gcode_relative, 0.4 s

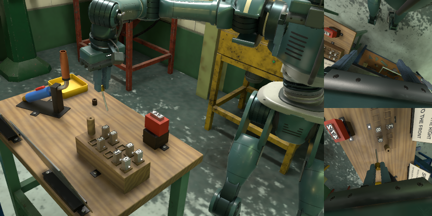R 408 -505 202, -3 -12 -99, 96 -28 0, 14. L 286 -34 368, 0 0 -100, 0 100 0, 110. Base. Camera 1014 -17 630, -75 -37 -54, -48 88 6

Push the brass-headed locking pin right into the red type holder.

T1 G91 G1 X-29.7 Y4.5 Z-15.7 A14.8 B-4.3 C-0.5 S0.0
